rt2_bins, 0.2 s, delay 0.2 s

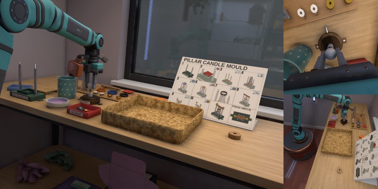R 796 112 84, -1 0 -100, -4 -100 0, 33. Camera -238 -645 377, 88 40 -24, 43 -90 9

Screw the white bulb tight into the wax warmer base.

0 128 128 128 128 128 128 202
